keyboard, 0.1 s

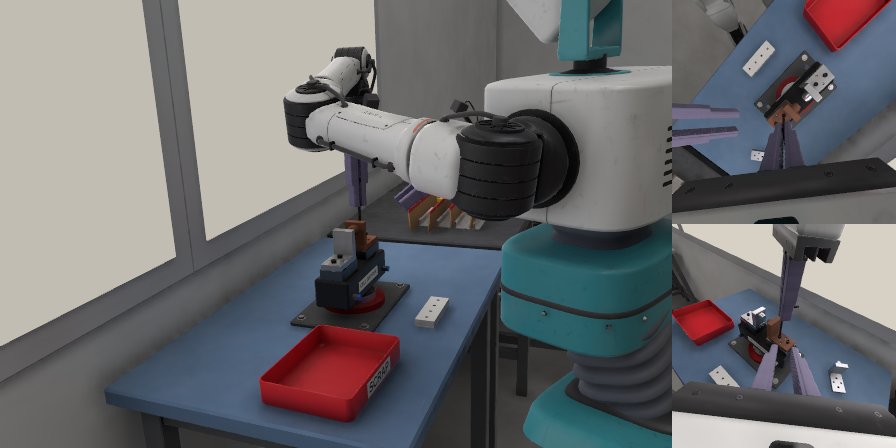R 121 305 1219, -80 57 -16, -19 0 98, 24. L 26 292 1193, 0 100 -1, -87 0 -49, 4. Base. Camera 1355, -2 27 96, 100 6 0

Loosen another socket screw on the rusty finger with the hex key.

L> f2 x4
